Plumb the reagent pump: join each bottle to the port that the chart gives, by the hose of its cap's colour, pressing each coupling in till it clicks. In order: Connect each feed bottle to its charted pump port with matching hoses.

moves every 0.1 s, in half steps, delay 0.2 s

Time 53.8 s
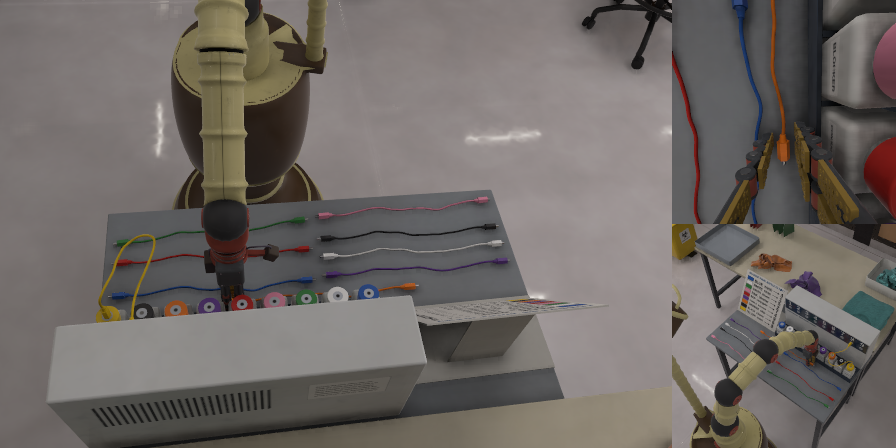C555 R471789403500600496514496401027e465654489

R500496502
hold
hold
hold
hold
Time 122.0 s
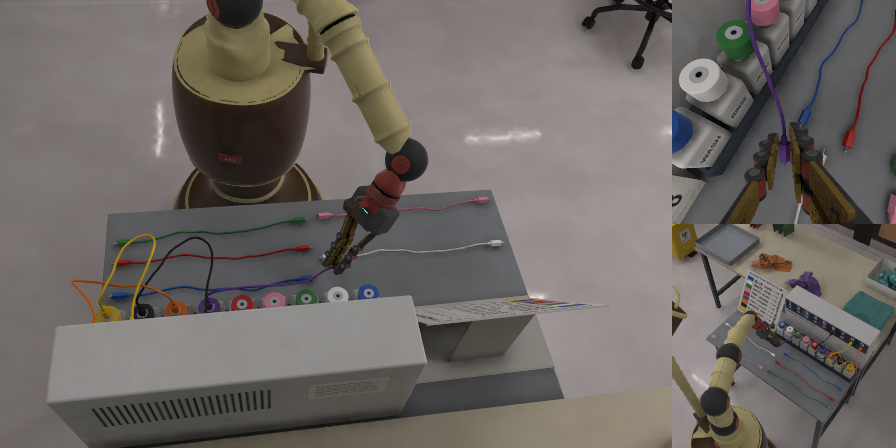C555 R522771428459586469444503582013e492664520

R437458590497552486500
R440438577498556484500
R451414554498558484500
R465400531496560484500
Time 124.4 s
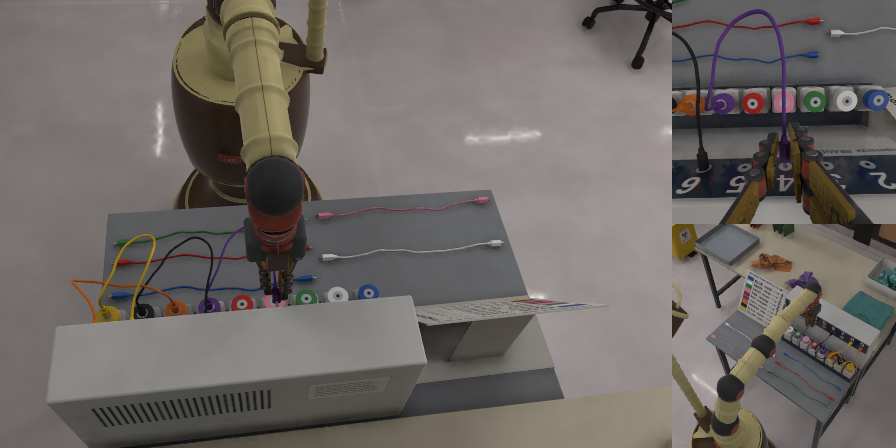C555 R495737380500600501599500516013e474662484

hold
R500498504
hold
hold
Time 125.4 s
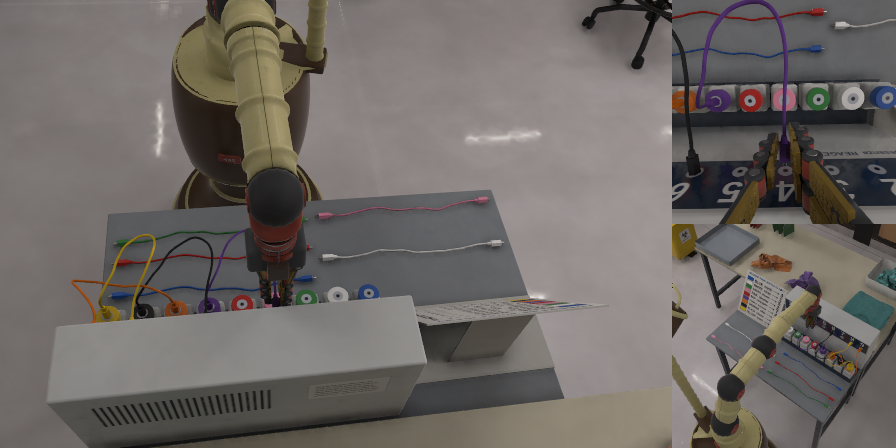C555 R495739380500600500599500516013e474663484

R503506492502500500500
R501500492
R499494494
R498494498
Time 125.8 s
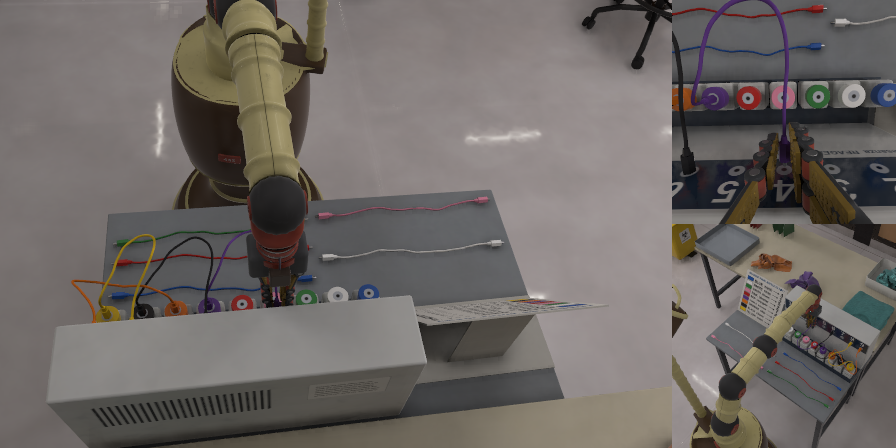C555 R496740377500600501599500516013e475665481

R498494496
R501494494
hold
hold
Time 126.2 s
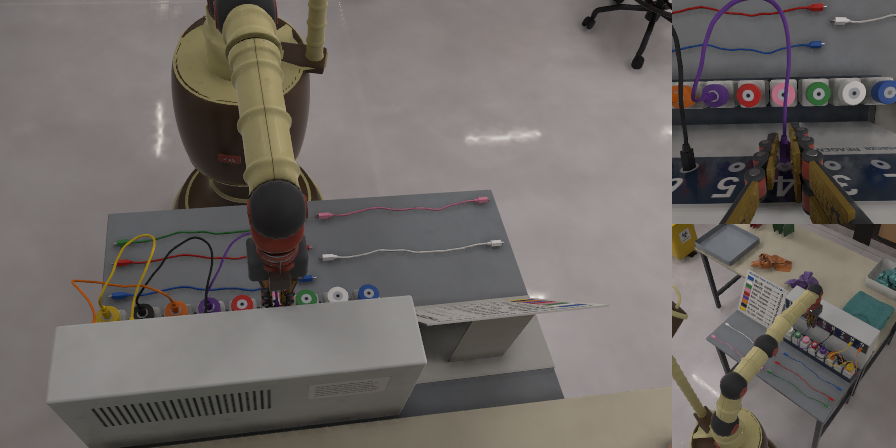C555 R496740377500600501599500516013e475666479

hold
R500492496
R501492492
R501492490
R501492490
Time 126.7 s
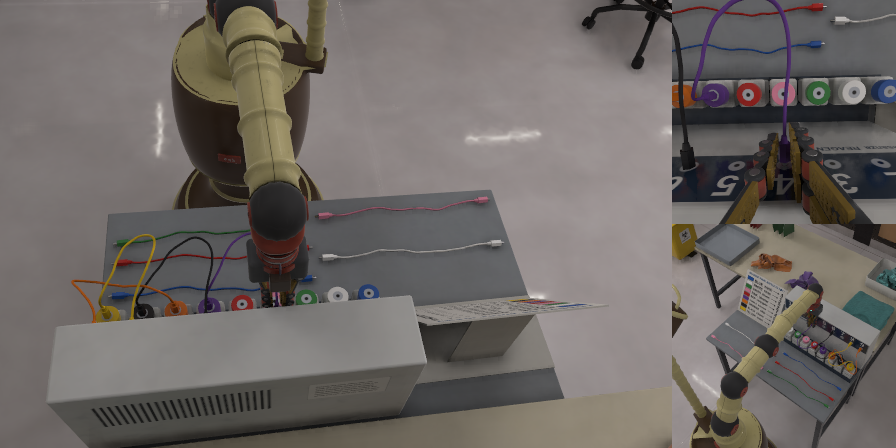C555 R496740376500600502599500516013e475667478

R501492488
R501492488
R501492488
hold
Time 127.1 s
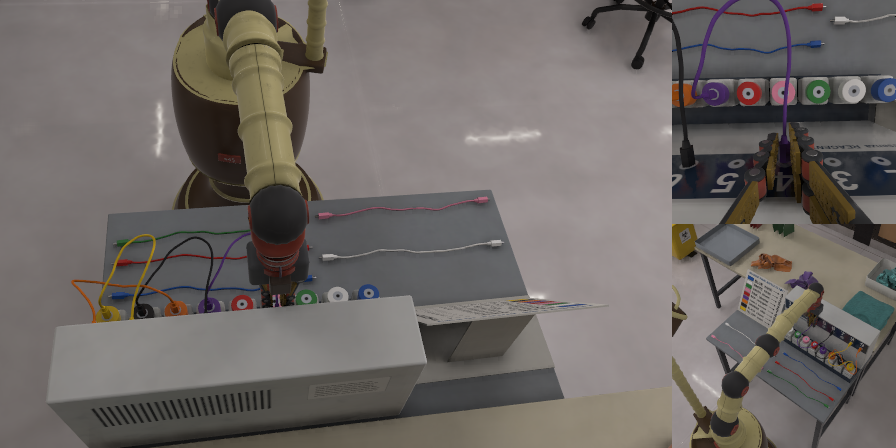C555 R496740375500600502599500516013e476668477

hold
R500494498
R500496502496500498514
hold
hold
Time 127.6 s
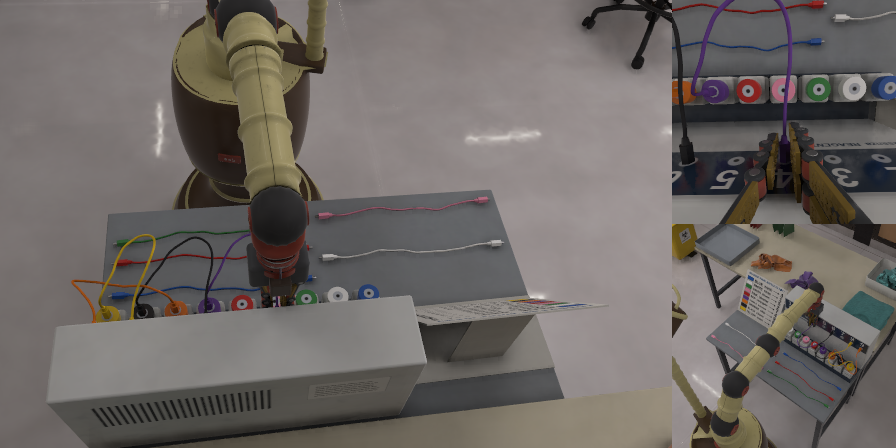C555 R496740375500600502599500516013e475668477

R500496502498500500500
hold
hold
R498490504
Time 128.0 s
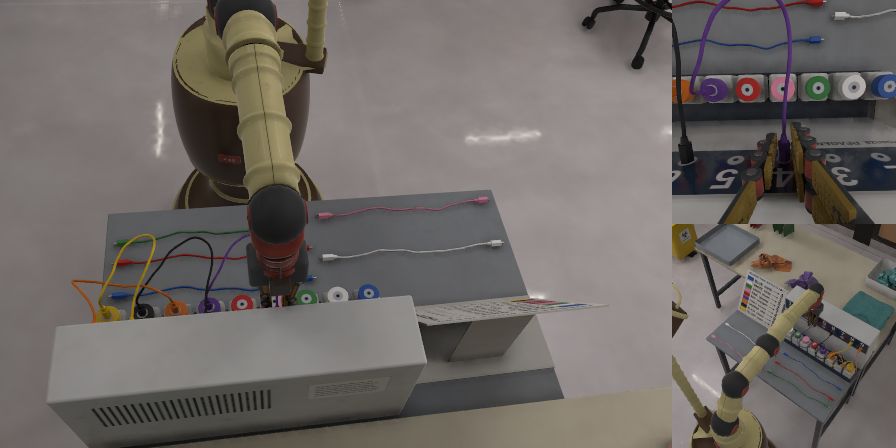C555 R496740375500600501599500516025e475667478

R497468510
R498440522500502500500
R501418548500510500500
R505414573500520500500
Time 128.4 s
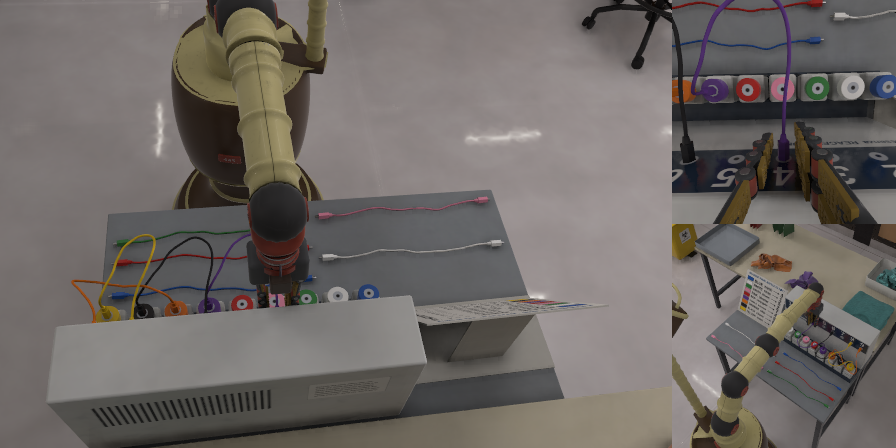C555 R496734376500600501599500516027e475664480

R509428593500534500500e497430574
R512450608500546500500e496432586
R513472616502554500500e493442590
R515488618502560498500e493456590
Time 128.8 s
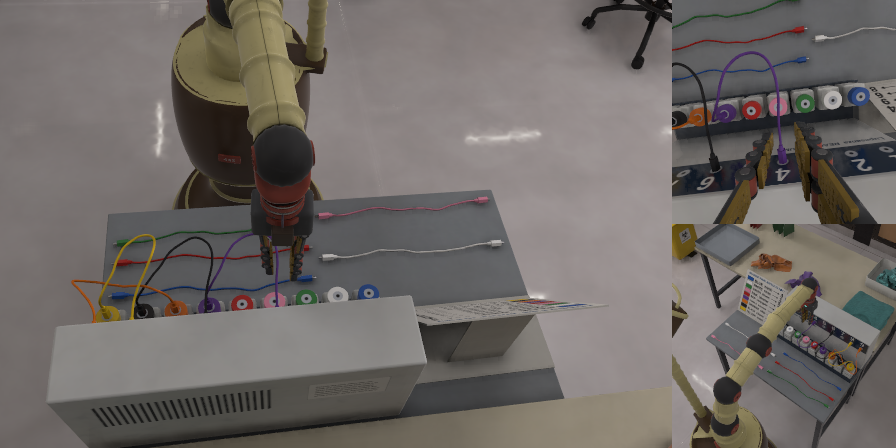C555 R498720395500600499600500492027e474648498

R519502616502566498500
R521516615502568498500
R526536605502570498500
R531558591504570498500
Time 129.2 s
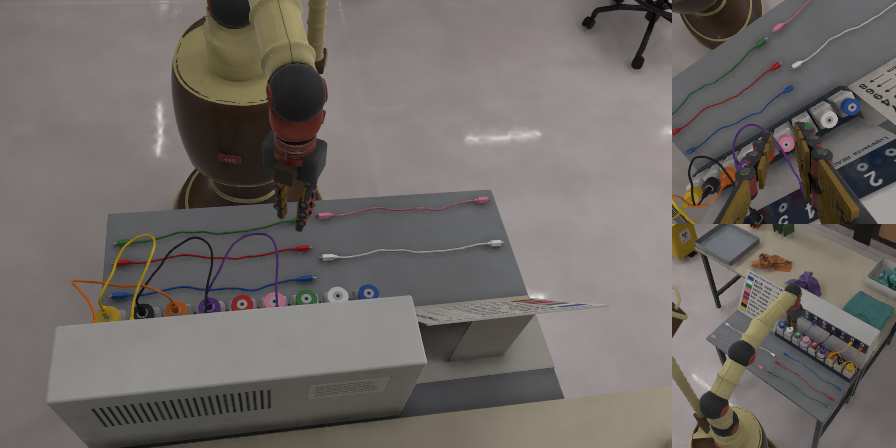C555 R502720417500600499588499453027e472639521

R538584564504568498500
R539598536502564498500
R537608514502558498500
R534608501500554498500
